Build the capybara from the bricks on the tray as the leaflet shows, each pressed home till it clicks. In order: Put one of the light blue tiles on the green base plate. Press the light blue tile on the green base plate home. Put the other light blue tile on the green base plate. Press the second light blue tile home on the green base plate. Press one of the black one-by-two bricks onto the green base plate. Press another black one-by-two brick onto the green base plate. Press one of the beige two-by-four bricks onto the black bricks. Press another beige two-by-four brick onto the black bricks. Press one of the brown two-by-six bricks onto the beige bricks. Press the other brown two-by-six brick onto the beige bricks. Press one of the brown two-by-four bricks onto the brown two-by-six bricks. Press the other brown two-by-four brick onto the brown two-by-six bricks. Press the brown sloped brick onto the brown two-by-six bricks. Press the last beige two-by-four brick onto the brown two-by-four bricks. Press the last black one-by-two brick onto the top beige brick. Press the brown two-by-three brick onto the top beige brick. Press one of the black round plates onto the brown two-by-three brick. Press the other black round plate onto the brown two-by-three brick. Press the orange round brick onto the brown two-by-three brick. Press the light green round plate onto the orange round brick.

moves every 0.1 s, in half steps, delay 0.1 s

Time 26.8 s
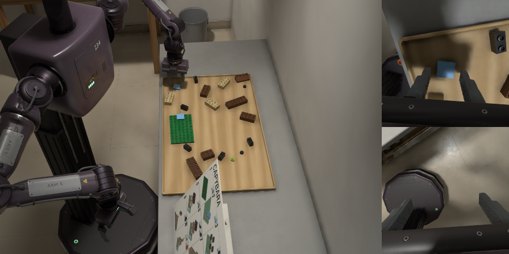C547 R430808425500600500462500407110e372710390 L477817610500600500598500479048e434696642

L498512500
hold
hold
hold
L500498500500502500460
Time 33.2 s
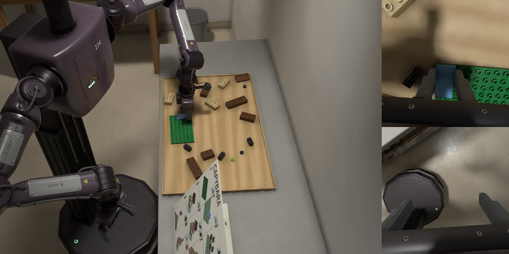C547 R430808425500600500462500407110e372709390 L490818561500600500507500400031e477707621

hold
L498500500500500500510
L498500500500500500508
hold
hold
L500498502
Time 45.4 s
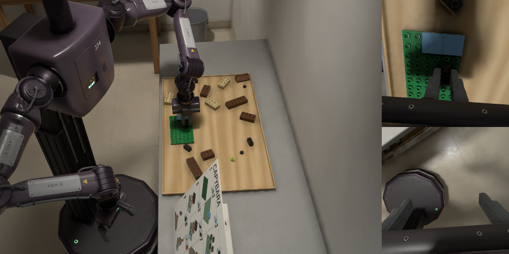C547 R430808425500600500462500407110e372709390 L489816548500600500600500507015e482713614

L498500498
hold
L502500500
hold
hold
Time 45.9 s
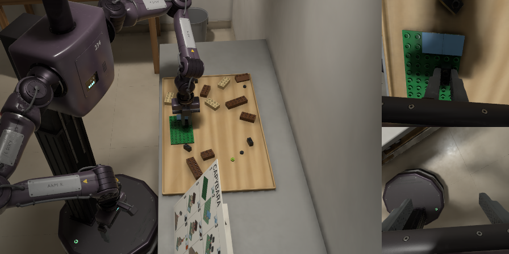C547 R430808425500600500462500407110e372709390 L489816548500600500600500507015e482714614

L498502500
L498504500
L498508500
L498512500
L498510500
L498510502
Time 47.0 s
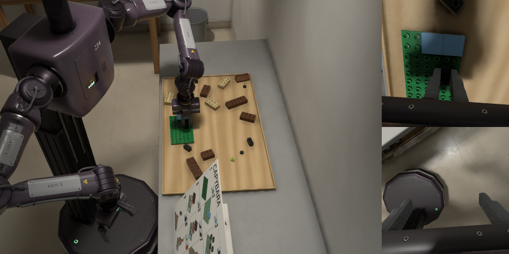C547 R430808425500600500462500407110e372709390 L489817548500600500600500507015e482714614

hold
hold
hold
L498500500
hold
hold
L498500500500500500510
L498500500500500500508
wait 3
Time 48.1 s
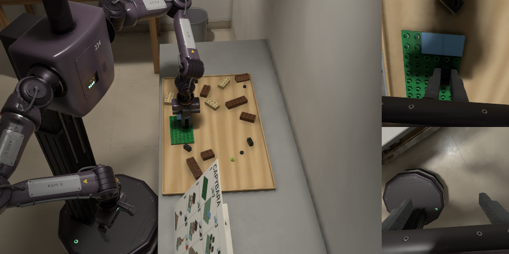C547 R430808425500600500462500407110e372709390 L489817548500600500600500507023e482714614

hold
L498488502
L498468506
L503456528500500500509
L508456564500498500500
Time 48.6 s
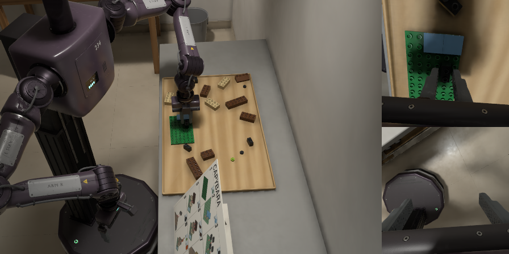C547 R430808425500600500462500407110e372709390 L489811550500600500600500507023e480711617

L511466590
L512480604500496500500
L514492608500496500500
L514498608500496500500
L514502606500494500500
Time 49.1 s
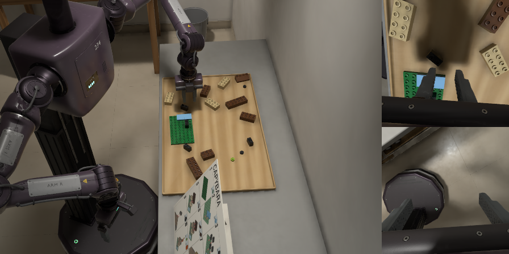C547 R430808425500600500462500407110e372709390 L493806578500600500599500511032e460701634

L514506606500494500500
L514506606500496500500
L512508608500496500500
Re500502500 L512510602500494500500e466492511
L512510594
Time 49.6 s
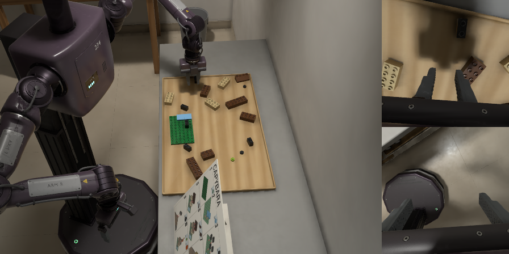C547 R430808425500600500462500407110e372709390 L497809608499600500599501516032e447695640

L511506576502496498500
L506506556
L503502532500498500500
L500500512
hold
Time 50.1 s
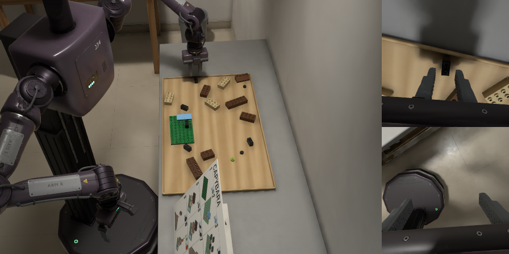C547 R430808425500600500462500407110e372710390 L499810621500600500598500518032e444694640

hold
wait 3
L498498496
hold
hold
hold
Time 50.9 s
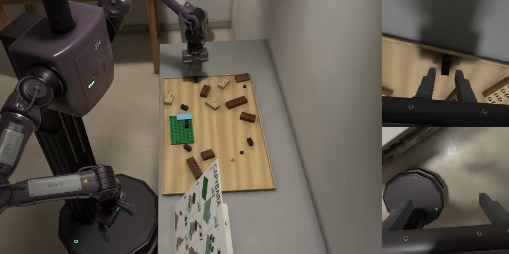C547 R430808425500600500462500407110e372710390 L499810620500600500598500518032e444694640

L498510500
L498524500
L498530500
L498530498
L498522498
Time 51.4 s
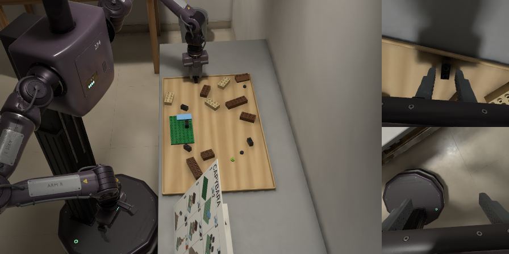C547 R430808425500600500462500407110e372710390 L499816620500600500598500518032e448696639

L496512500
hold
L498500500
L498498500500500500468
hold
hold
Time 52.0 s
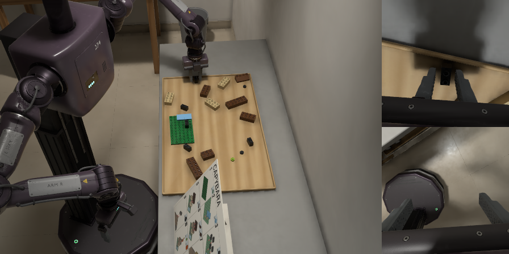C547 R430808425500600500462500407110e372710390 L499818620500600500598501518032e449696639

hold
hold
hold
hold
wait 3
L493486484
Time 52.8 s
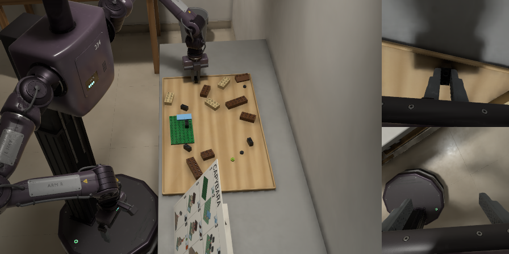C547 R430808425500600500462500407110e372710390 L499818620500600500598500518015e449696639

L489474462
L480468437502502498500
L471470415
L466474403500504500500
L468478397
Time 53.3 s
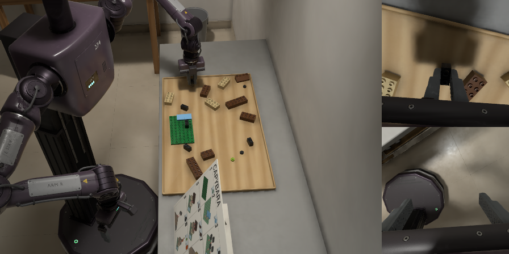C547 R430808425500600500462500407110e372710390 L493811602501600500599499516015e448695639

L468482397500504502500
L468484397500506502500
L466486399
L466488399498504500500
L466490397498506500500
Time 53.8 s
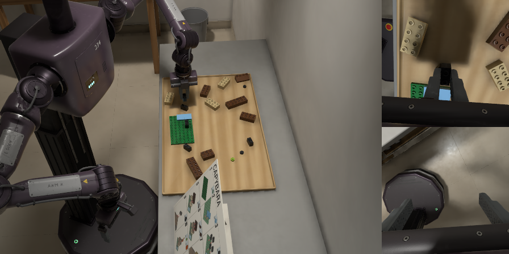C547 R430808425500600500462500407110e372710390 L485807573500600500599500512015e461702634

L468492397500506500500e582534441
L470498405500504500500e582530433
L475504417500504500500
L478512441
L485514463500502500500
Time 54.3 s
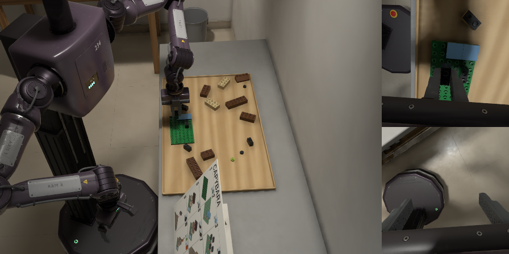C547 R430808424500600500462500407110e371710390 L477807549500600501600500508015e480710617

L491510482
hold
hold
hold
hold
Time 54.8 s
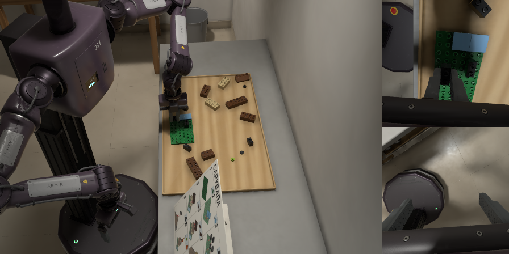C547 R430808425500600500462500407110e371710390 L476809546500600500600500507015e482712615

hold
L500498504
hold
L500500502
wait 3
L498520502
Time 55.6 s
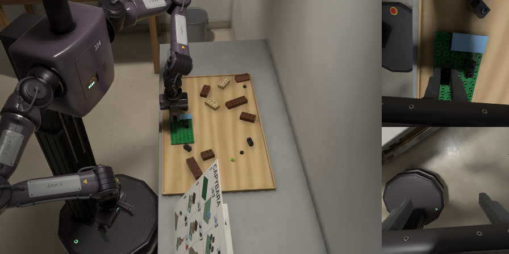C547 R430808425500600500462500407110e371710390 L477809547500600500600500507015e481712615

L498540502
L498534500
L498518500
L498506504
L498502504
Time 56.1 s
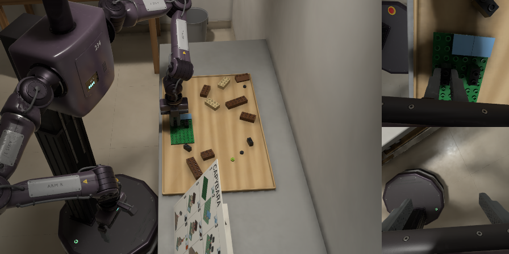C547 R430808425500600500462500407110e371710390 L477816547500600500600500507015e481715614

L496500502
L496500500
L498500498
L500500496
L502500498
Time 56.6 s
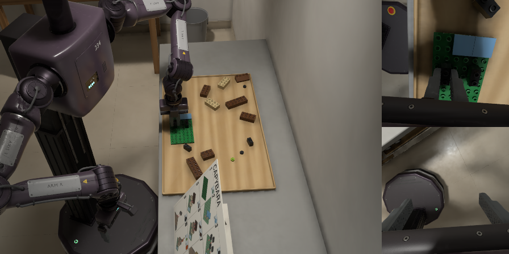C547 R430808425500600500462500407110e371710390 L477816547500600501600500507015e482715614

L502500500
hold
L498500502
L498504502
L498508502
L498510502
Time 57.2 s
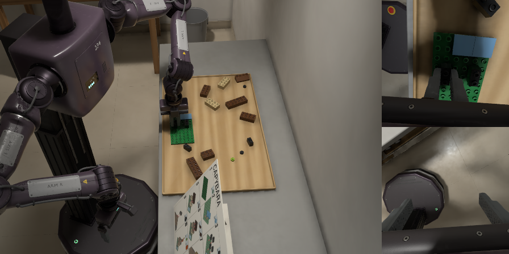C547 R430808425500600500462500407110e371710390 L477816547500600500600500507015e482715614

L498510502
L498510502
hold
L498504502
L498500502
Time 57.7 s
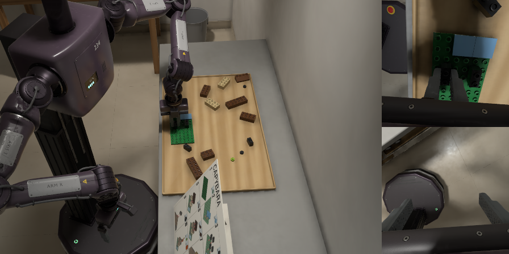C547 R430808425500600500462500407110e372710390 L477817547500600500600500507015e481715614

hold
hold
L498500502500500500510
L498500502500500500508
hold
hold
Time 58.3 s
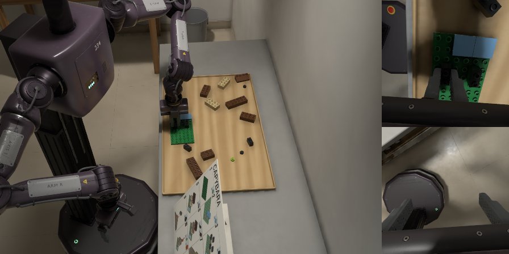C547 R430808425500600500462500407110e371710390 L477817547500600500600500507021e481715614

hold
L498498500
L498494500
L500478500
L504458500500500498509
L526442493500498500500
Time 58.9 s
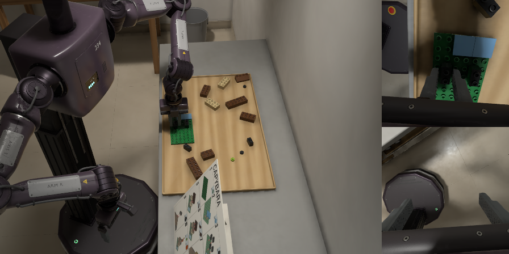C547 R430808425500600500462500407110e371710390 L477813547500600500600500507023e481713615

L551436484500496500500
L577452475500494500500e525476473
L591472469500492500500
L599488468500492500500
L599498470500492500500
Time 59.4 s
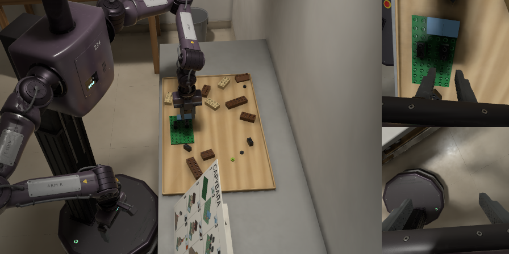C547 R430808425500600500462500407110e371710390 L496801540500600500599500513032e487709608

L599504470500492500500
L597506468500492498500
L597512468500492498500
L597514468500492498500e527504429
L599516470500492498500e527502419
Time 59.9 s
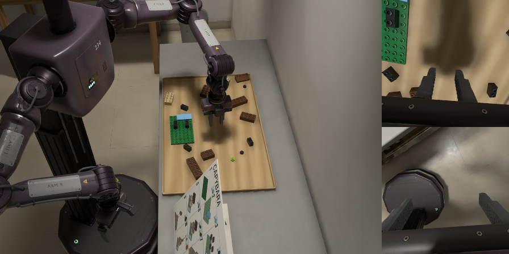C547 R430808425500600500462500407110e371709390 L524804531500600500598500520032e495710592

L597518470500492498500
L589518473500492498500
L577518477500492498500
L557514484500494498500
L538510491500496498500
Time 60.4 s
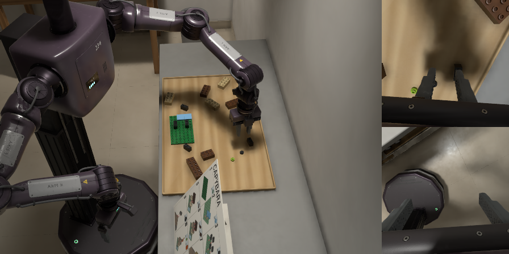C547 R430808425500600500462500407110e371709390 L549809523500600500596500527032e498713569

L520504497
hold
hold
hold
hold
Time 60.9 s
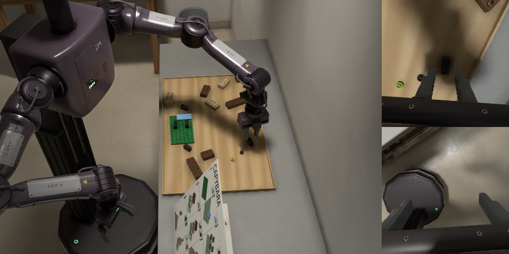C547 R430808425500600500462500407110e371709390 L553810522500600500596499528032e498713565

hold
hold
L496498504
hold
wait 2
L496514502500498500500
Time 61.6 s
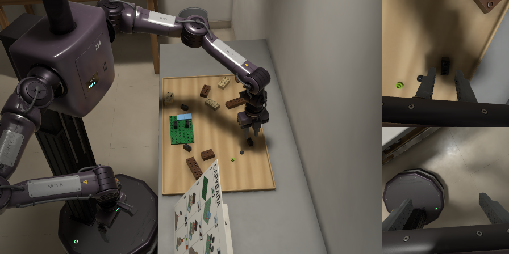C547 R430808425500600500462500407110e371709390 L553810522501600500596499528032e498713565

L496528500
L496532502
L496530502
L496522502
L496512504
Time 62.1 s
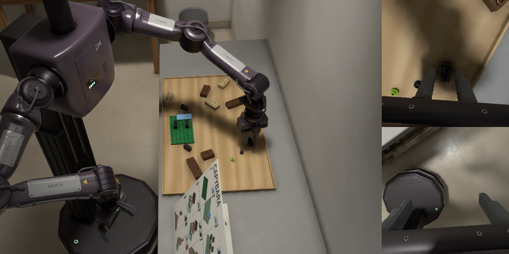C547 R430808425500600500462500407110e371709390 L552817522500600500596500529032e497718561

L498504502
hold
hold
L496498504500500500468
hold
hold
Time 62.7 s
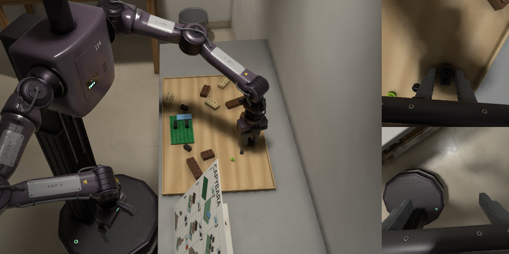C547 R430808425500600500462500407110e371709390 L552819522500600500596500529032e496718560

hold
hold
hold
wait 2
L482484505
L462472507
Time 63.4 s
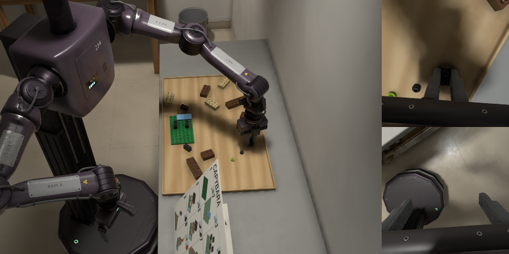C547 R430808425500600500462500407110e371709390 L552818522500600501596500529015e497718563

L438468512498502502500
L417468517498504502500
L403470518500508500500
L395476516500510502500
L393480516500512502500
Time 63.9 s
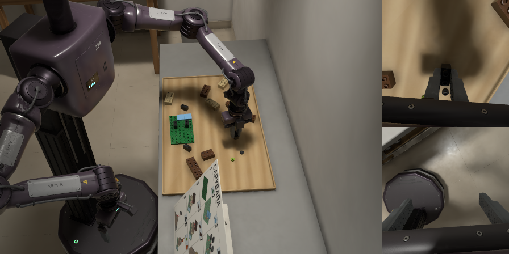C547 R430808425500600500462500407110e371709390 L532810526501600500597499525015e495715587

L393484516500512502500
L393486516500512502500e488488543
L395490516500512500500e489488534
L403496516500512500500e489498526
L411502515500512502500e491502518
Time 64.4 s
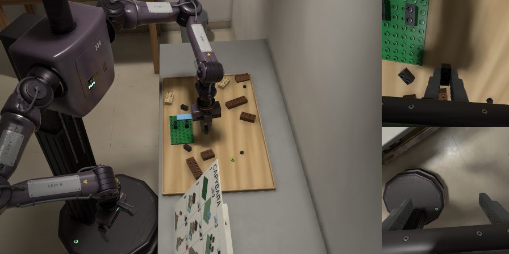C547 R430808425500600500462500407110e371710390 L503806530501600500599499514015e491713599

L434510510500510502500e492510510
L458516508500506502500e496510502
L480512505
L492504502500502500500
hold
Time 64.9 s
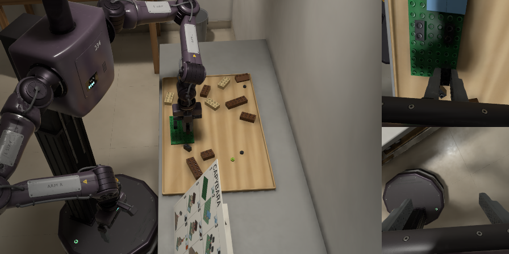C547 R430808425500600500462500407110e371710390 L490809532500600500600500508015e490715601

hold
L500520500
L500540500
L500534500
L498518502
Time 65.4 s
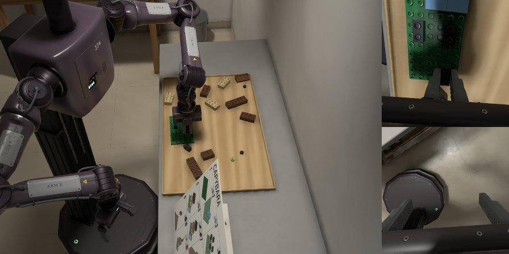C547 R430808425500600500462500407110e371710390 L490814532500600500600500507015e490717600

L498506504
L498502504
hold
L496500500
L498500498
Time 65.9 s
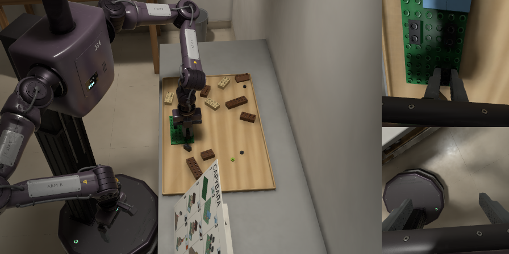C547 R430808425500600500462500407110e371710390 L490816532500600500600500507015e490718600

L500500498
L502500500
L502500502
hold
L498502502
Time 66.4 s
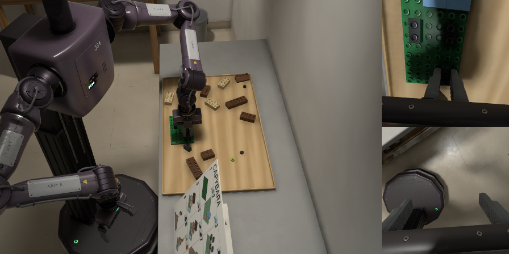C547 R430808425500600500462500407110e371710390 L490816532500600500600500507015e490718600

L496504502
L496506502
L498510502
L498512502
hold
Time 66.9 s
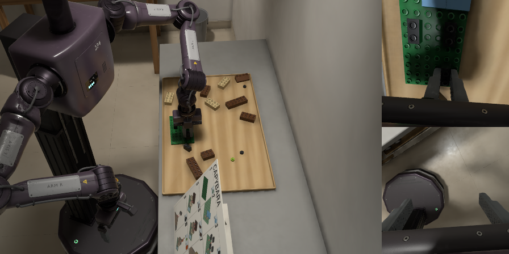C547 R430808425500600500462500407110e371710390 L490817532500600500600500507015e490718599

hold
L496504502
L496498502
hold
L498498502
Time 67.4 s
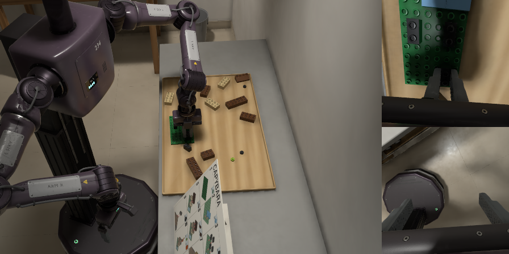C547 R430808425500600500462500407110e371710390 L490817532500600500600500507015e489718600

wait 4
L500498500
hold
hold
hold
L500498502500500500510
L500500502500500500508
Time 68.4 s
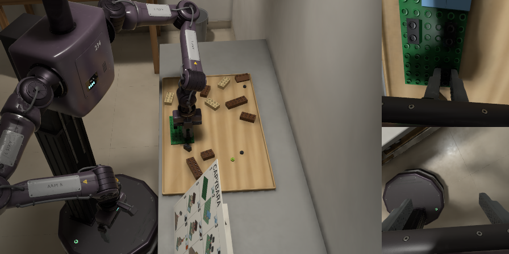C547 R430808425500600500462500407110e371710390 L490817532500600500600500507015e489718600

hold
hold
L498498500
hold
L498488502
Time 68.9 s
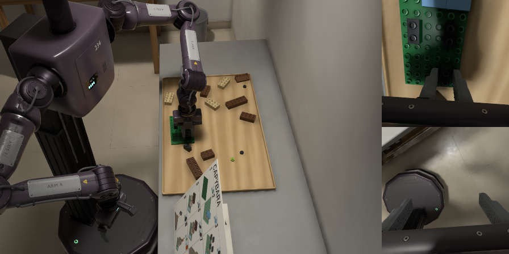C547 R430808425500600500462500407110e371710390 L490817532500600500600500507023e490718599

L498470504
L497458520500506500525
L494454548500514500500
L491462576500524500500
L491480592500532500500
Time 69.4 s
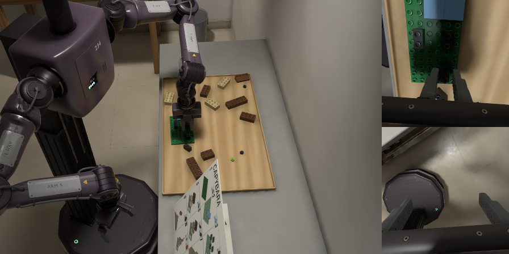C547 R430808424500600500462500407110e371710390 L489808539500600500600500499026e485712610

L490496598500536500500
L490506598500538500500
L491512592500538500500
L491514582500538500500
L493512566500536500500
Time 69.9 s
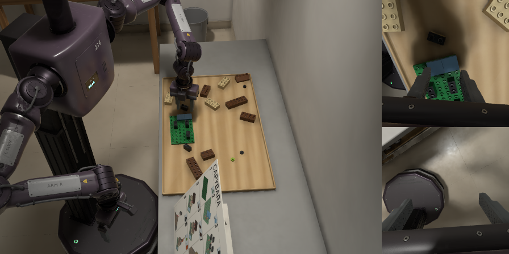C547 R430808425500600500462500407110e371710390 L487808565500600500594500465048e467704630

L494508548500528500500
L495506528500518500500
L498502512
L500500502500502500500
hold
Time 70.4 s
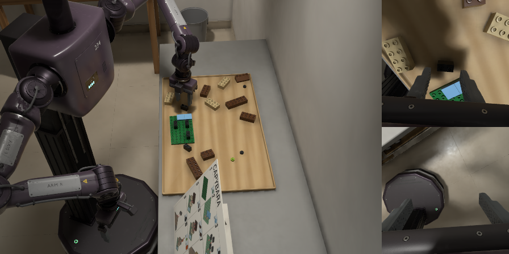C547 R430808425500600500462500407110e371710390 L486810574500600500586500448048e462702633

L498498500
hold
hold
L496498500
hold
hold
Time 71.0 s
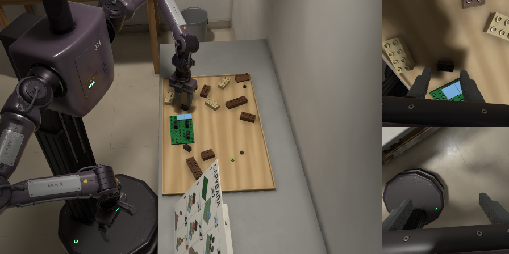C547 R430808425500600500462500407110e371710390 L486810574500600500585500448048e461702633

hold
L498512500
L498526500500498498500
L500532500
L500532500500500500500
L498524500
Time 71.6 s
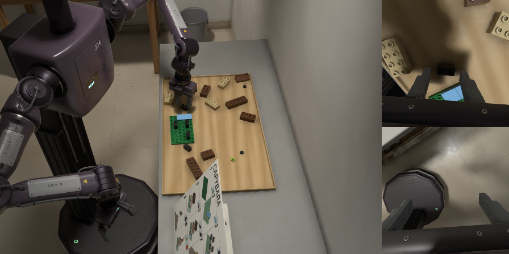C547 R430808425500600500462500407110e371710390 L486816574500600500586500449048e464704632

L498512500
L498504500
hold
hold
L498498500500500500460
